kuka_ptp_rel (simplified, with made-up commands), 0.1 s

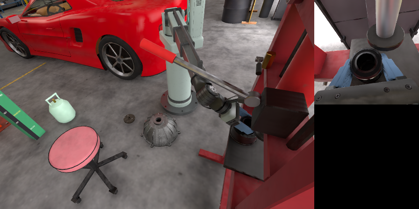R joints -78 88 193 250 53 -70 102, 92 1026 83, -67 47 -57, 57 82 0, 66. Camera 504 1312 628, -11 -70 -71, -96 27 -11

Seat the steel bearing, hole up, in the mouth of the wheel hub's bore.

PTP_REL {A1 0.01, A2 -0.07, A3 -0.1, A4 -0.1, A5 0.02, A6 0.03, A7 -0.06}
GRIP(54.0)
